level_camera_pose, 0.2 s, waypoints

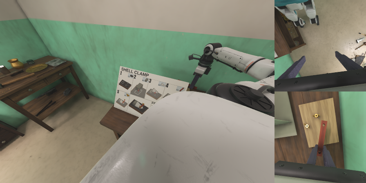R 403 438 512, 0 100 0, 66 0 75, 21. L -425 254 9, 0 100 0, -62 0 -79, 128. Base. Head -52 44. Camera 562, 0 70 72, 100 0 0
R601609378500600500566500575021 L394563252500600500438500421128 B500500500 E500500

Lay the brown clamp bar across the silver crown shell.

R607607373500600500585500553000 E502500
